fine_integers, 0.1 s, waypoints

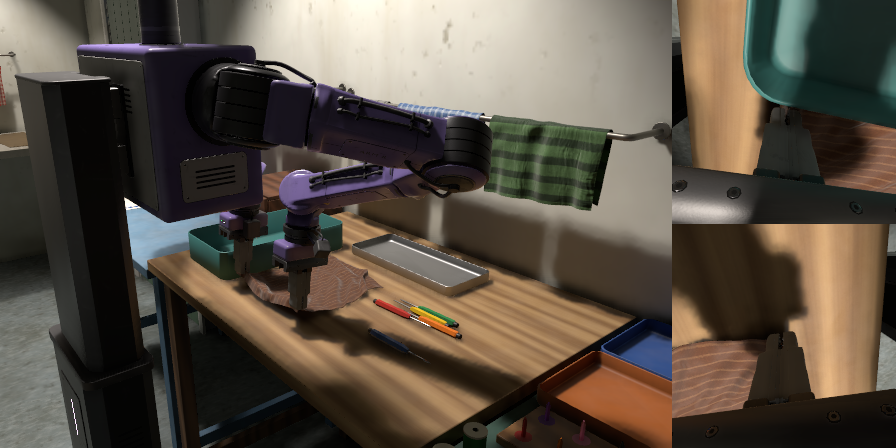R 231 -99 43, -10 0 -100, -100 0 10, 2. L 233 121 43, -10 0 -99, 99 -2 -10, 2. Base. Camera -330 -939 536, 58 75 -32, 79 -62 -1
23098,-9871,4322,21659,-21734,-997,232,23308,12089,4292,-21889,-21524,1137,233,0,0,0

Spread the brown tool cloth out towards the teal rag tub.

20106,-9869,2525,21647,-21736,-1031,399,20238,12147,2486,-21872,-21533,1164,353,-12,1,3
